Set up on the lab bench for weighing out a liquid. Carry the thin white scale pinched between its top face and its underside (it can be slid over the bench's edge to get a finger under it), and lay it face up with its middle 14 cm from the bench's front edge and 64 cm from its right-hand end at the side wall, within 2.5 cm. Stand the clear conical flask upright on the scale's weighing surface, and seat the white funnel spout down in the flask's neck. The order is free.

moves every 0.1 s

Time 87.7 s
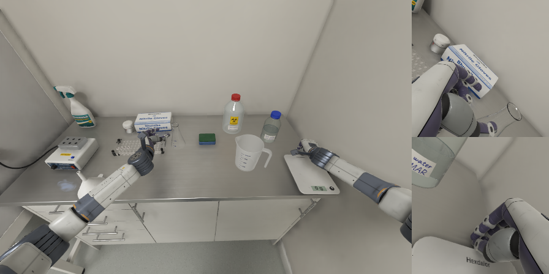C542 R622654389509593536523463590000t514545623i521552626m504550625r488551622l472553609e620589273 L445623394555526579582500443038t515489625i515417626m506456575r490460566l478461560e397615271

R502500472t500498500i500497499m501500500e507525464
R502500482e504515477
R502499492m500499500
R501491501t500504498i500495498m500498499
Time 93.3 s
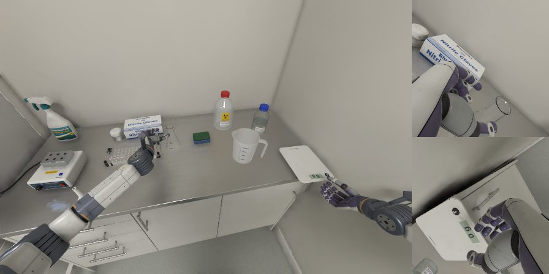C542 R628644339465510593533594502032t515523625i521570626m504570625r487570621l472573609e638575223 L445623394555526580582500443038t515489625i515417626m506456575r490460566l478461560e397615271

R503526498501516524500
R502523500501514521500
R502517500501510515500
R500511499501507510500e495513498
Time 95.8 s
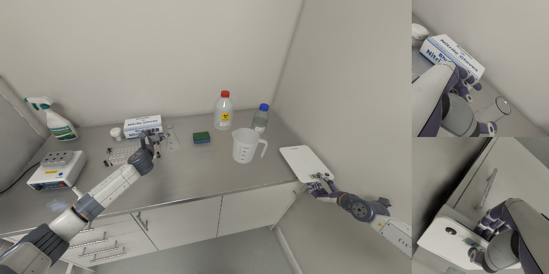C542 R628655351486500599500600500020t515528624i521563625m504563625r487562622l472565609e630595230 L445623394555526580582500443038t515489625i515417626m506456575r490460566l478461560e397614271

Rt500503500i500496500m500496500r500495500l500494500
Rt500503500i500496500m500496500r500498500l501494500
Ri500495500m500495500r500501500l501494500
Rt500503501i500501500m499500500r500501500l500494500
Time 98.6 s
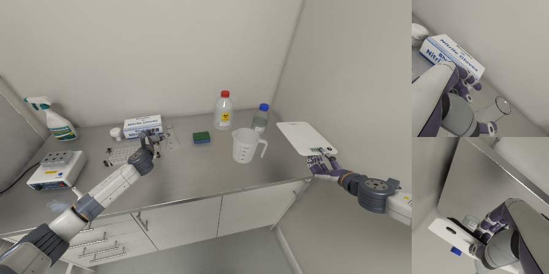C542 R612615356487479597497598521009t516534624i519557625m503557625r488556621l473552608e640564236 L445623393555526580582500443038t515489625i515417626m506456575r490460566l478461560e397614271

R460463502
R452476497t503538479i500477489m501489495
R445486493502499500500
R441494490502498500500
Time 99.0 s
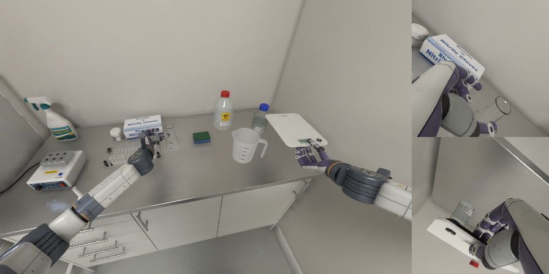C542 R594605355488480597497598520009t516534624i521557625m503557625r488557621l473552608e640564239 L445623394555526580582500443038t515489625i515417626m506456575r490460566l478461560e397614271

R440498489
R441498489502498500500
R440498488
R439498488501498501500
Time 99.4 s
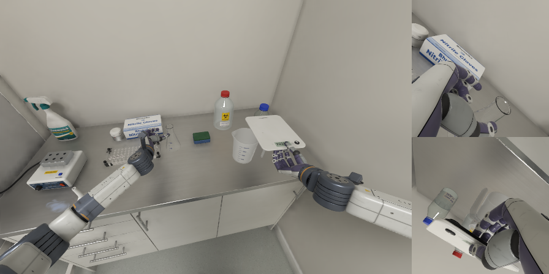C542 R570604350485480597497598520009t515533624i521557625m503557625r488557621l473552608e636573249 L445623393555526580582500443038t515489625i515417626m506456575r490460566l478461560e397614271

R439499488501498501500
R441499489502498500500e474531538
R439499488502498500500
R439498488
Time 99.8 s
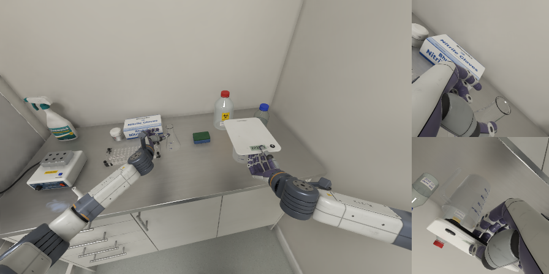C542 R546604345483479596497598520009t515533624i521557625m503557625r488557621l473552608e626586264 L445623393555526580582500443038t515489625i515417626m506456575r490460566l478461560e397614271

R440499487501498501500
R441500487
R441501487502498500500
R445508487
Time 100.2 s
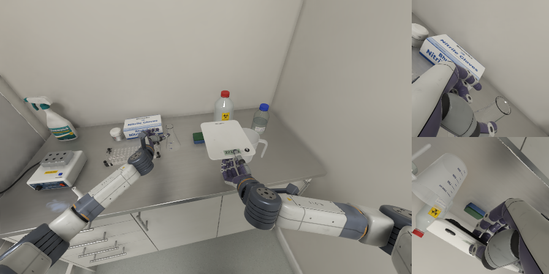C542 R522605340481479596496598520009t515533624i521557625m503557625r488557621l473552608e607599279 L445623393555526580582500443038t515489625i515417626m506456575r490460566l478461560e397614271

R451518487
R457530485501499501500
R463540484
R469547483
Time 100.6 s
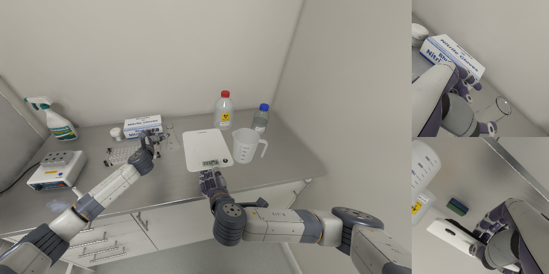C542 R506613335480479596496598520009t515533624i521557625m503557625r488557621l473552608e591611281 L445623393555526580582500443038t515489625i515417626m506456575r490460566l478461560e397614271

R474551482
R479551482e480519486
R484550483
R489541486
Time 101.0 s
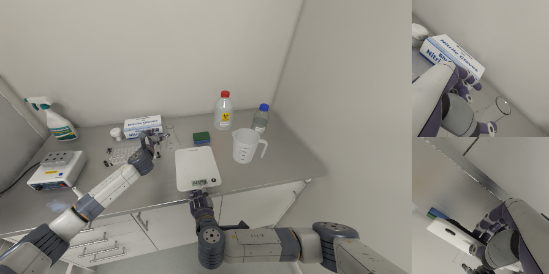C542 R495637328480479596496598521009t515533624i521557625m503557625r488557621l473552608e582619276 L445623394555526580582500443038t515489625i515417626m506456575r490460566l478461560e397614271

R494530490
R497517494
hold
hold
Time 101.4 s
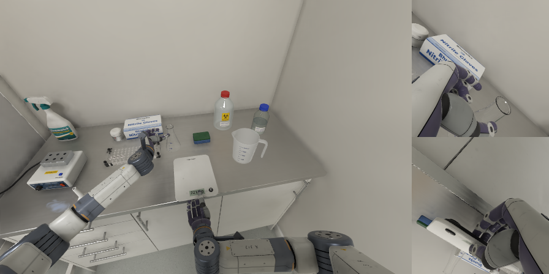C542 R493646325480479596496598520009t515533624i521557625m503557625r488557621l473552608e580622272 L445623393555526580582500443038t515489625i515417626m506456575r490460566l478461560e397615271

hold
hold
hold
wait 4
R500505501498500500500 L504502505e509506502
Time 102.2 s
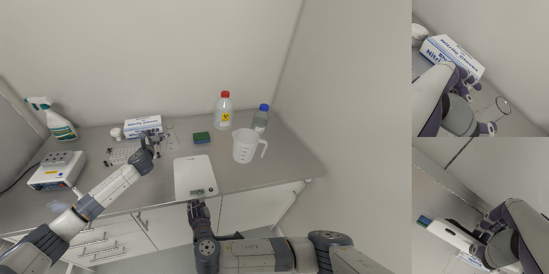C542 R493645325480479596496598520009t515533624i521557625m503557625r488557621l473552608e580622273 L445623393555526580582500443038t515489625i515417626m506456575r490460566l478461560e397615271

R500512501494500499500 L508504511t500495500i500504500e519511505
R500518501490500498500 L513507517
R500520501489500498500 L514507520t500495500i500504500
R499516500490500498500 L513506517i500503500m500500499r500500499l500500499
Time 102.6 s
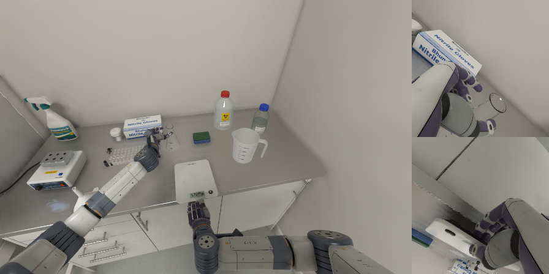C542 R493652325479492598498600508008t515534624i521556625m503557625r488557621l473552608e580622273 L449625400555526580582500443032t515485625i515421626m506456575r490460566l478461560e405618275

R500511500493500499500 L509504512t500493499i500508499m500500498r500500498l500499498
R500505500496500499500 L504502506t500498500i500504500m500500499r500500499l500500499
Lt500501500i500499500m500500501r500500501l501500500
Rt504537480 Lm500500501
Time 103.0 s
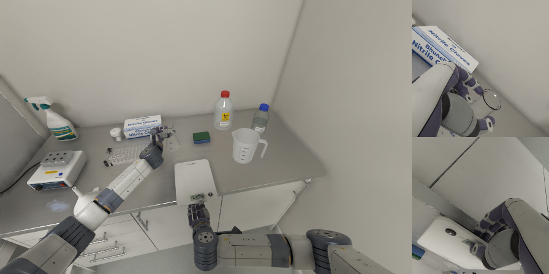C542 R493655326479499598500600501008t515535623i521557625m503557625r488558621l473554609e579622273 L452627403555526580582500443026t515482624i515425625m506456573r490460565l478461559e409618278

R500500500499501500500t503528488i499483493m501491497 Lt500496500i500505500
Rt501510497i500494498m500497499r500499500l500499500 Li500505500
R500500500499500501500t500499500i500501500m500501500r500501500l500501500 Li500505500
Rt500497500i499503500m500503500r500503500l500502500 Lt500496500i500505500
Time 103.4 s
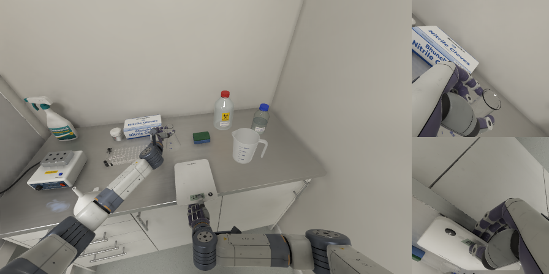C542 R493656326480500598501600500010t515533624i522558626m503559626r488559622l473554609e579622273 L452626403555526580582500443022t515479624i515428626m506456574r490460566l479461559e409618278

Rt500495499i499505499m500505499r500505500l498506500 Lt500496500i500505500
Rt500492500i499509499m500509499r500506499l499516500 Lt500501500i500501500
Rt500494500i500509499m501508499r500508500l500515500 Lt500495499i500506499m500500499r500500499
Rt500497501i500505500m501504500r500505500l500509500 Lt501489498i501511497m500500497r500500497l500500498
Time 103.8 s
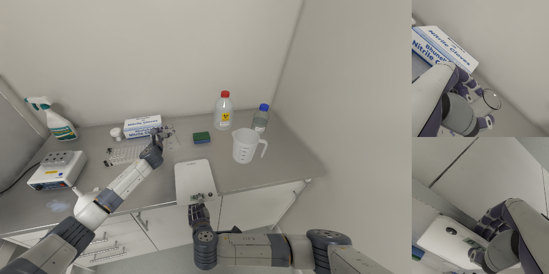C542 R493655326480500598500600500023t515527623i521565625m503566625r488564621l472565609e579622273 L452626403555526580582500443021t515478625i515429626m506456574r490460566l479461559e409618278

Ri500500501l500502500 Lt501485497i501514496
Lm500500497r500500497l501500497
Lt501484496i502514496m500500497r500500497
Li502514497m500500497l501499498
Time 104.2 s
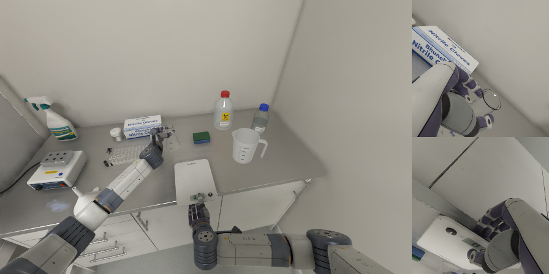C542 R493655326480500598500600500027t515526624i521567626m504568625r488568621l472570609e579622273 L452626403555526580582500443018t515477624i515432625m506456570r490460562l479461556e409618278

R500500499 Lm500500497r500500497l500500498
R501500493498500499500 L500499500t501485497m500500497r500500497l500500498
R503499486496500499500t500495500i500506499m500506500r500506500l500506500 L500497500
R504495479493500498500t500484500i500517499m500517500r500513501l501514500 L500495500m500500497r500499497l500499498
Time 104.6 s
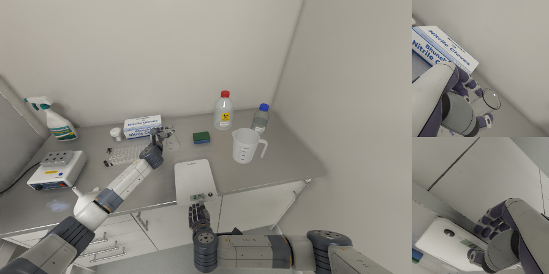C542 R494656323480503598501600497029t515525624i521568626m504569625r488569621l472571609e580623273 L452626403555526579582500443018t514476624i515431626m506456566r491460559l479461554e409618277

R504491478489500498500t500484500i500516500r500513500 L500492500500501500500
R501486485485500497500m500510500r500511500 L500490499
R498482495482501496500l500504500 L500490499500501500500t502486497m500499498r499499499l500499499
R496479503481501496500l499503500 L501491500500501500500
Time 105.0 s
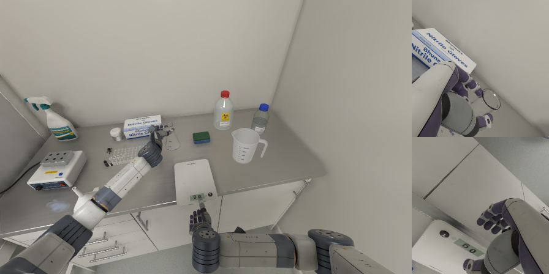C542 R494651317480522596505597478060t515510624i521584626m504584625r488584622l473585609e579622274 L452623403556526579582500442018t514476624i515431626m506456564r490459557l479459552e407617278

R495479507481500496500 L500491500500502500500
R495484513485500497500 L500490500r500499499l500499499
R494489519490500498500 L500490499e493494502
R494495526 L501490499500501500500e494494503
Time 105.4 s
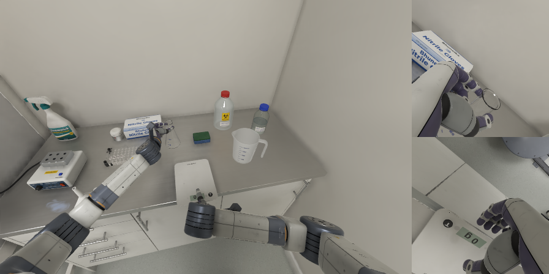C542 R492646321482543589509590458060t515509624i521584626m504584625r488585622l472586609e573619281 L452619402557526578581500441018t514476624i515431626m506455563r490458556l478458551e405615279

R494498530498500500500 L500490499e494494502
R494500533 L502491498500502500500e495496501
R494500533 L503493496e496497499
R495500527m500498500 L507496491e497501496
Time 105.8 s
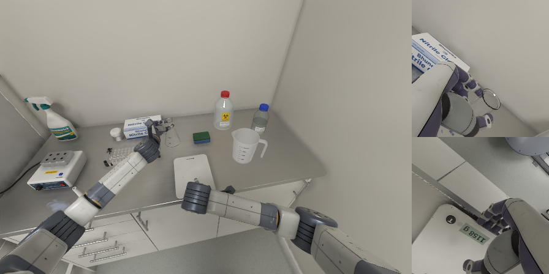C542 R490645333482545587509589456062t515509624i521585625m504586625r488585622l472586609e570616285 L453616402558526577580500439018t514476624i515431626m506455563r490458556l478458551e403613279

R496500520m500497500 L511497486500501500500e498503494
R498500510 L515499482e499506492
R500499505 L517498479501502500500e500506491
R503498496 L518500478e501508490
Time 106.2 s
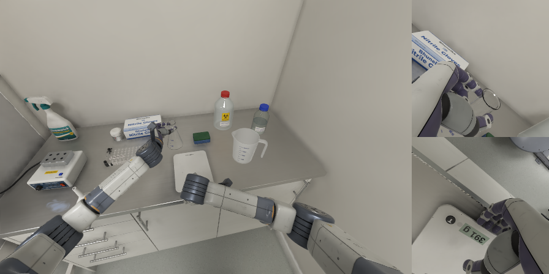C542 R489645338482545588509589456062t515509624i521585625m504586625r488585622l472586609e568614287 L458615395559526576579500438018t514476624i515431626m506455563r490458556l478458551e403615276

R507496488i500499500m500496500 L518499478e501507490
R516493480 L518500478500501499500
R526489477m500501500 L518499477500502500500
R539487482 L518500478500502500500
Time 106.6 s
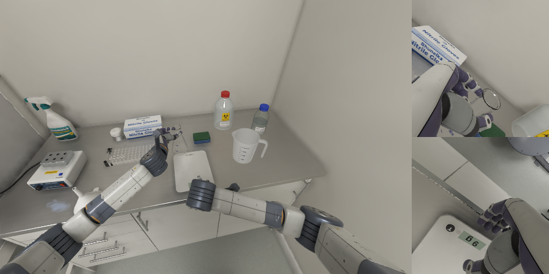C542 R495643331482544588509590457060t515509624i521584625m504582625r488585622l472586609e575615285 L465615386561526575578500437018t514476624i515431626m506455563r490458556l478458551e404618272

R548486491 L518500478
R556485499 L519501478500501500500
R558485503 L518500479500501500500
R558484506 L518500479500502500500e503505493
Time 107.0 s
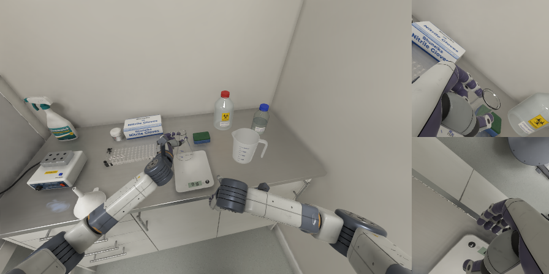C542 R515637329481544588509590457060t515509624i521584625m504584625r488585622l472586609e594610280 L473615377562526574577500436018t514476624i515431626m506455563r490458556l478458551e406622268

R558484506 L517500478e502505493
R554486505 L515504479500501500500
R549488505 L514508482500501500500
R537490504 L511510487
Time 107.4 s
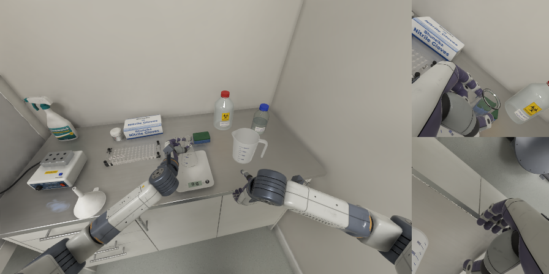C542 R537631332482544588509590457060t515509624i521584625m504584625r488585622l472586609e614600271 L479617369563526573576500435018t514476624i515431626m506455563r490458556l478458551e407624265

R523493503 L507508492
R510497501 L503505496
hold
hold
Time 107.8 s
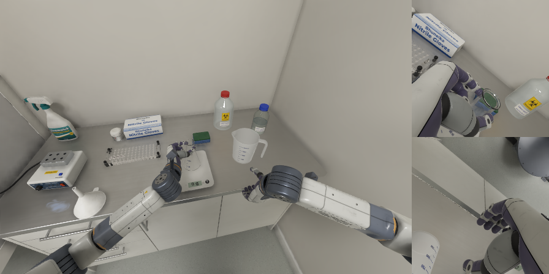C542 R544629332482544588509590457060t515509624i521584625m504584625r488585622l472586609e619596267 L481619367563526573575500434018t514476624i515431626m506455563r490458556l478458551e409626263

R500500500
hold
hold
R506499499 L499503499
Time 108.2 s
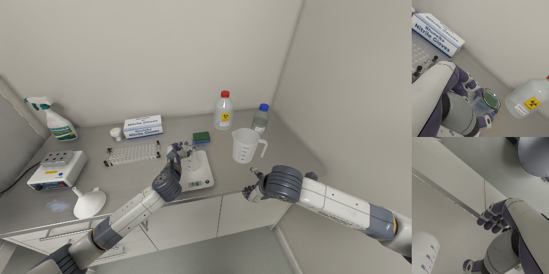C542 R544629332482544588509590457060t515509624i521584625m504584625r488585622l472586609e619596268 L481619367563526573575500434018t514476624i515431626m506455563r490458556l478458551e409626263

R514498498501501500500 L499506499
R526497496501502500500 L499508498
R537495495500503500500 L500507497
R549494493500504500500
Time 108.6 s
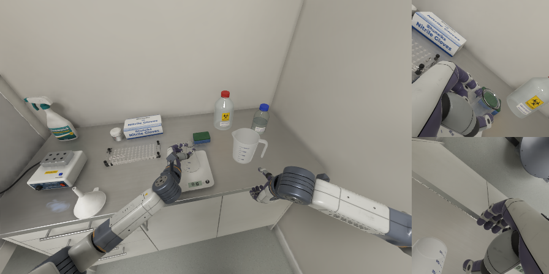C542 R553628331484544589508590457060t515509624i521584625m504584625r488585622l472586609e626591261 L481622366564526573575500434018t514476624i515431626m506455563r490458556l478458551e409626261

R556493492501504500500 L500502499t502489498i502512497r500499500
R558493491501504500500 L500501500t500496499i500504499
R559492490501505500500 Lt500501500i500499500r500501500
R556491487500505500500 Lt500503500i500497500r500501500
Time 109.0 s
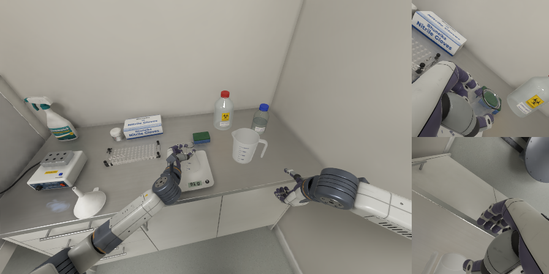C542 R576625328489543590505590458060t515509624i521584625m504584625r488585622l472586609e637574244 L481622366564526573575500434020t515477624i515430626m506455563r490457556l478458551e409626261

R554490482500505500500 Lt500505500i500495500
R549488475501504500500 Lt500515500i500484500m500501505r500501504l500502504
R547486468501504500500 Lt500512500i500487500m500501506l500501503
R545486463500504500500 Lt500508500i500492500m500500506r500501507l501502506
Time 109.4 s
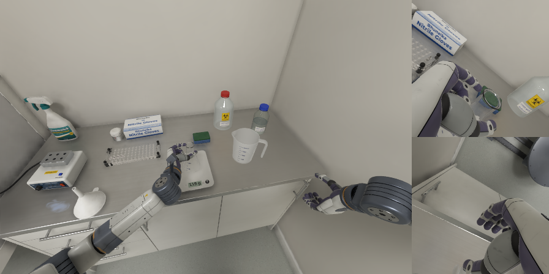C542 R596620319495542591502591458060t515509624i521584625m504584625r488585622l472586609e641550225 L480622366564526573575500434038t515489625i515417626m506456567r490459559l478460554e409626261

R543485462500505500500 L499499499m500500506l500500503
R543485462501505500500 L496497496m500500505r500500504l500500503
R543485462501505500500 L491495492m500501504l500500502e487495496
R538487465500504500500 L482490485m500500502r500500502
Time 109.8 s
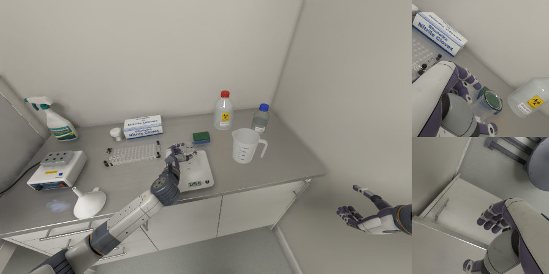C542 R614614303501541591499591459060t515509624i521584625m504584625r488585622l472586609e633523209 L479621364563526573575500434041t515491624i515415626m506456573r490459564l478460558e406626260

R533488470500503500500e475458482 L472485481t500495500i500504500l501501502
R524491479500502500500e481471490 L461483481t500491500i500509500
R516494487e487481496 L453481484t501496500i501503500
R507498494500501500500e494490500 L447482489t500498500i500503500
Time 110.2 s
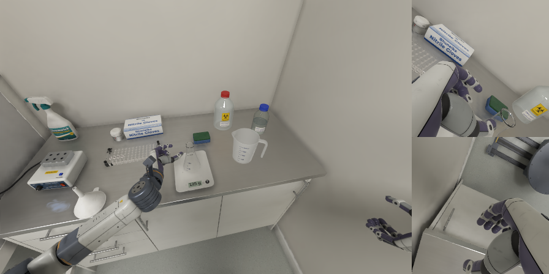C542 R625611294504541591498591459060t515509624i521584625m504584625r488585622l472586609e625510205 L465615357563526573575500434031t515485625i515422626m506456574r490460566l479461559e392618254

R503499498e498496500 L445483494t500497500i500503500
L448485497e463467477
L457487498t500498500i500504500e477479475
L469490498t501492499i501509498m500500498r500500499l500500499e488490478
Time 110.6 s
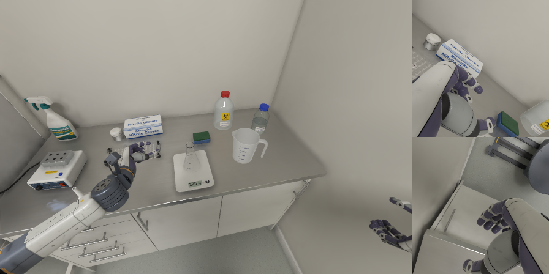C542 R625610294504541591498591459060t515509624i521584625m504584625r488585622l472586609e624509204 L444609355564526573575500434028t515483625i515424626m506456574r490460566l479461559e377605244

L480493499t500499500i500500499m500500501r499500500l500500501e493492486
L490498500i500498500m500500501l500500501
Lr500500501l500500501
hold
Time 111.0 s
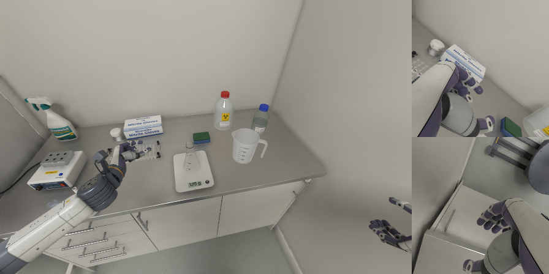C542 R625611294504541591498591459060t515509624i521584625m504584625r488585622l472586609e625509204 L439607355564526573575500434025t515481624i515425625m506456574r490460566l479461560e375603241

L500500500
hold
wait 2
R500501500
hold
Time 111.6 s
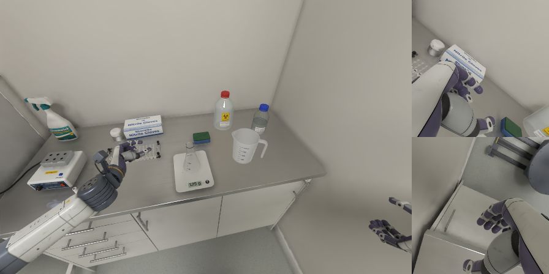C542 R625611293504541591498591459060t515509624i521584625m504584625r488585622l472586609e625510204 L439607355564526573575500434026t515481625i515425625m506456574r490460566l479461560e375603241

R499501500
hold
hold
hold
B500500504
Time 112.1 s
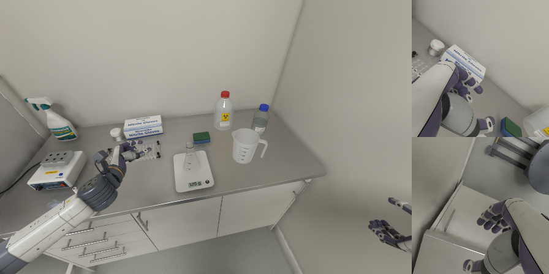C542 R625611294504541591498591459060t515509624i521584625m504584625r488585622l472586609e625510204 L439607355563526573575500434026t515481625i515425625m506456574r490460566l479461560e375603241

B500500514
B500500529
B500500544
B500500557
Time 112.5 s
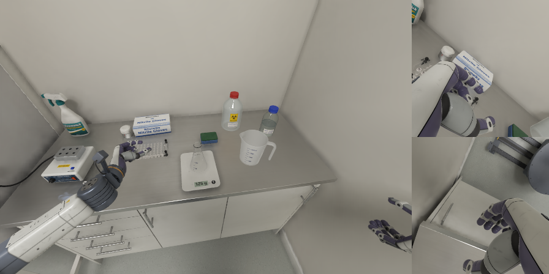C542 R625611294504541591498591459060t515509624i521584625m504584625r488585622l472586609e625510204 L439607355563526573575500434026t515481625i515425625m506456574r490460566l479461560e375603241

B500500567
R500500500 B500500574
B500500577
B500500576
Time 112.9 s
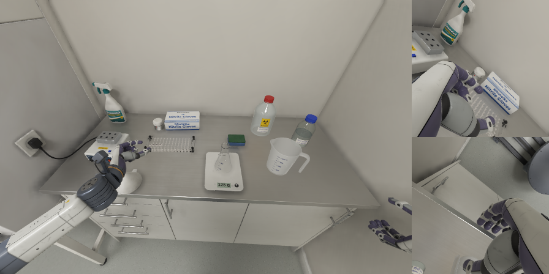C542 R625611294504541591498591459060t515509624i521584625m504584625r488585622l472586609e625510204 L439607354564526573575500434026t515481625i515425625m506456574r490460566l479461560e375603240

B500500572
B500500565
B500500553
B500500540
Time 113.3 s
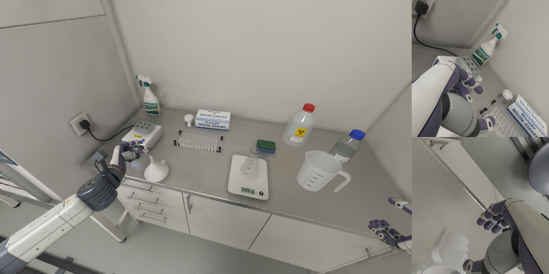C542 R625611294504541591498591459060t515509624i521584625m504584625r488585622l472586609e625510206 L439607354564526573575500434026t515481625i515425625m506456574r490460566l479461560e374603238

B500500524
hold
hold
hold
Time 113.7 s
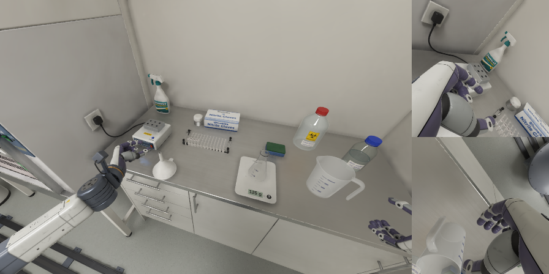C542 R625611294504541591498591459060t515509624i521584625m504584625r488585622l472586609e625510204 L439607355564526573575500434026t515481625i515425625m506456574r490460566l479461560e375603241

hold
hold
hold
R500503500 L500503500
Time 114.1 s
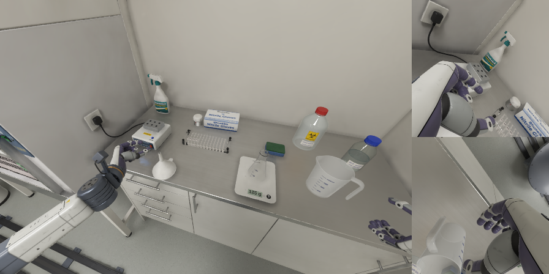C542 R625611294504541591498591459060t515509624i521584625m504584625r488585622l472586609e625510204 L439607355564526573575500434026t515481625i515425625m506456574r490460566l479461560e375603241

R500509500e500509500 L500509500e500509500
R500517500e499517500 L500517500e500518500
R500525500e500525500 L500525500e500524500
R500529500e504530499 L500529500e502527498
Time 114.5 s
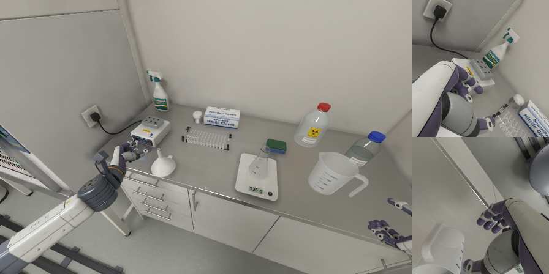C542 R625612294504541591498591459060t515509624i521584625m504584625r488585622l472586609e625511204 L439608355563526573575500434026t515481625i515425625m506456574r490460566l479461560e375604240

R500527500e503528499 L500527500e502525498
R500522500e500523500 L501522500e501523500
R500521500e499521501 L500521500e499522501
R500522500e499522500 L500522500e499522500
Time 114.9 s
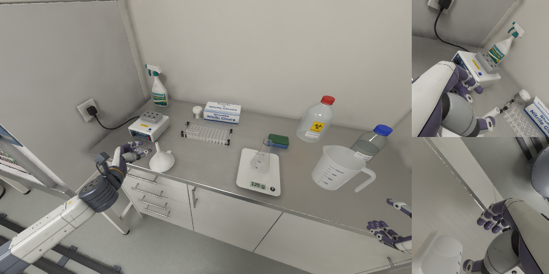C542 R625612294504541591498591459060t515509624i521584625m504584625r488585622l472586609e626511204 L439609355563526573575500434026t515481625i515425625m506456574r490460566l479461560e376603240

R500523500e500523500 L500523500e500523500
R500521500e499521500 L500521500e499521501
R500515500e496514501 L500515500e497518502
R500507500e496506501
